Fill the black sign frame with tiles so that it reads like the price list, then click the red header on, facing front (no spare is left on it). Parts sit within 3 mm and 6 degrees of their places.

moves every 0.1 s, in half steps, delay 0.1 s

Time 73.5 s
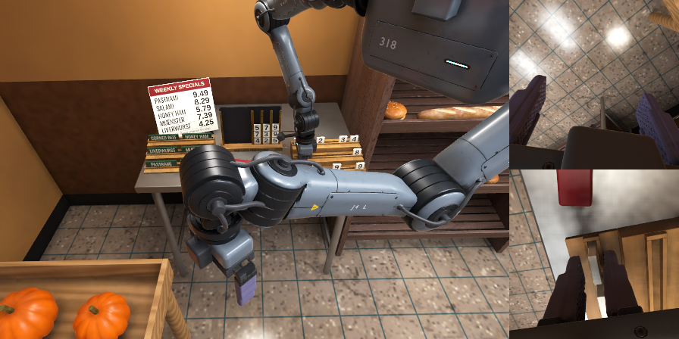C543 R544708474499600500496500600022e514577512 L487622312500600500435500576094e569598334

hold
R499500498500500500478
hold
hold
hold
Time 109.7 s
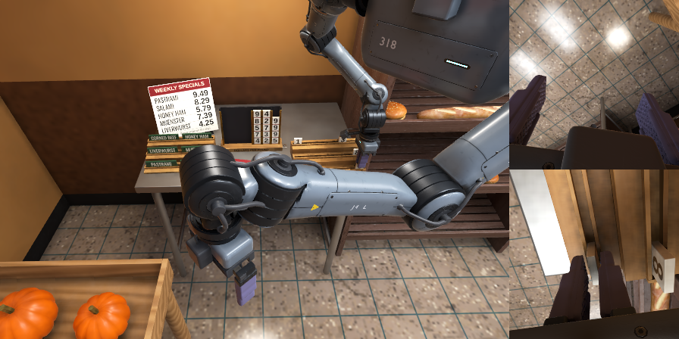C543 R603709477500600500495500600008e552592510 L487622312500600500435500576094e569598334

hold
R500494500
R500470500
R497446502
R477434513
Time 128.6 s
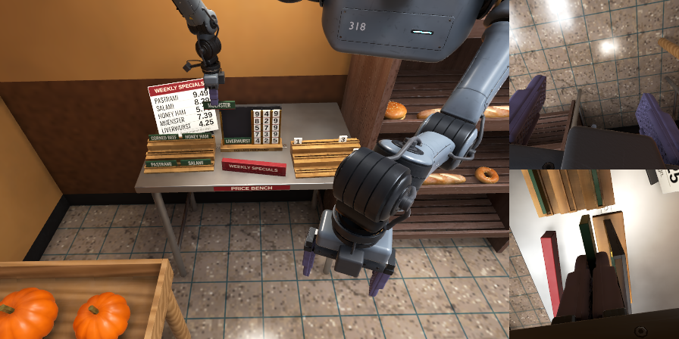C543 R463656511499600501499499600007e439526473 L533622310500600500406500534094e594598370

R557512524
R535518515
R515510507
hold
hold
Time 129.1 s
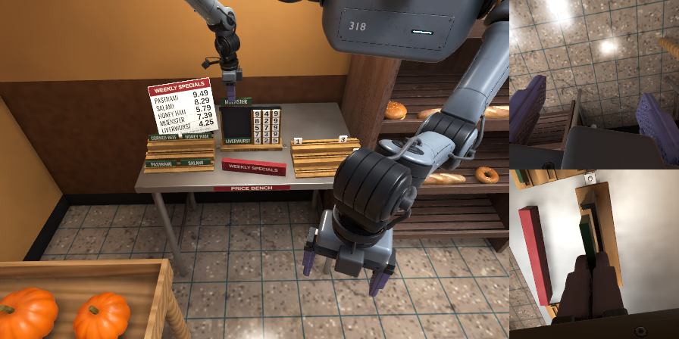C543 R476657517500600500500500600007e440534480 L534622310500600500406500534094e594598370

hold
R499512498
R497524499
R498524501
R498520501
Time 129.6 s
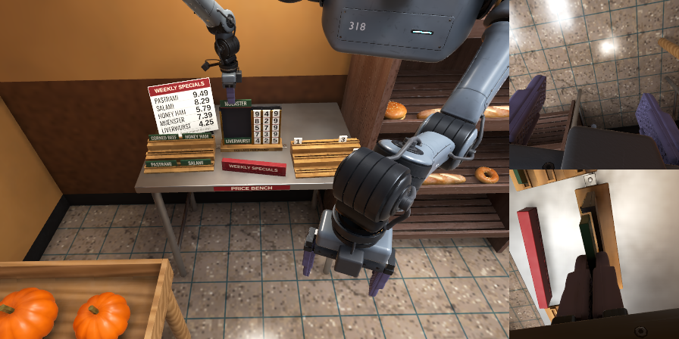C543 R476660517500600500500500600007e440535481 L533622310500600500406500534094e594598370

R498520501
R500520500500500500515
R500514500
hold
hold
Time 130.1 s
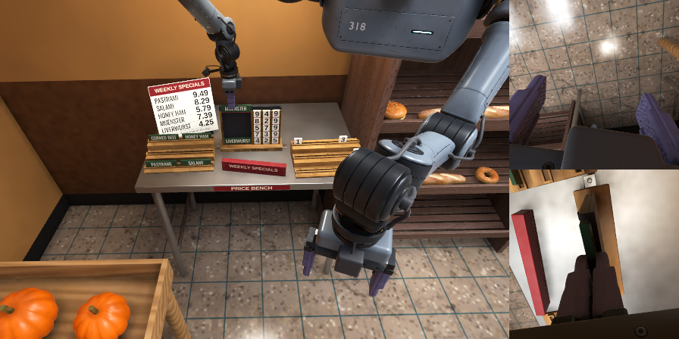C543 R476665517500600500500500600007e441538483 L534622310500600500406500534094e594598370

hold
hold
R497496499
R484476499
R464460498
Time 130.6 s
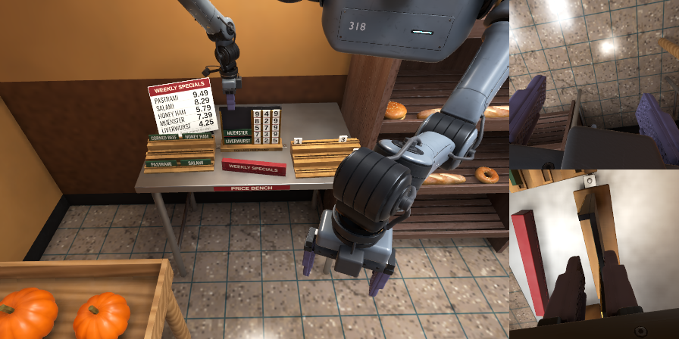C543 R475665517500600500500500600022e441538483 L534622310500600500406500534094e594598370

R432476496
R409502495500498500500
R401524493
R401540493500498500500
R411554493500498500500
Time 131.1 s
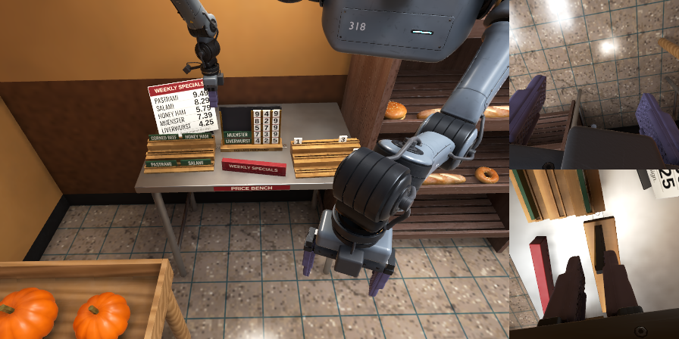C543 R456662516500600500499500600022e439531477 L533622310500600500406500534094e594598370

R418564493501498502500
R429576495501498502500
R443584495
R467580498500498500500
R484568499
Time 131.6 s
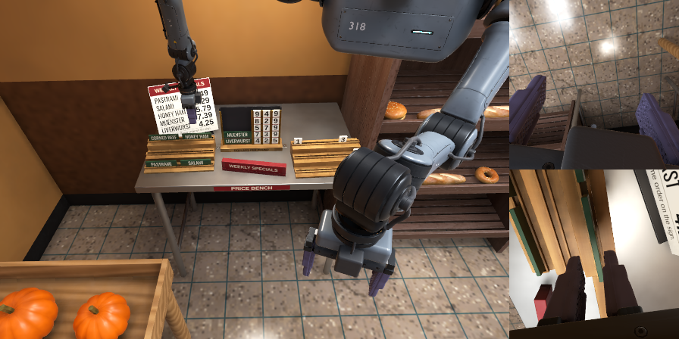C543 R435681515500600500497500600022e441542484 L533622310500600500406500534094e594598370

R494538499
hold
R498500501501500502500
hold
R503502501
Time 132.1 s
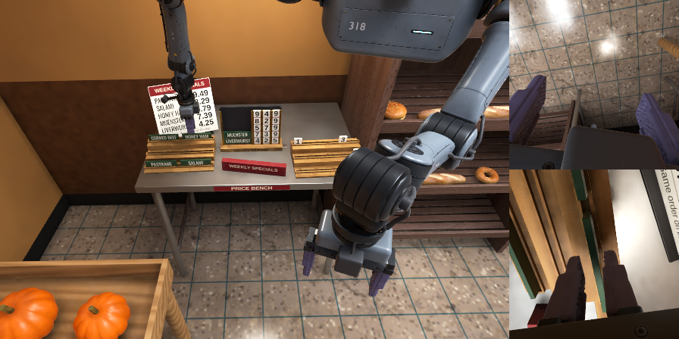C543 R432691514500600500496500600022e444550488 L533622310500600500406500534094e594598370

R502514499
R501526502
R503528501
R500522500
R499512498
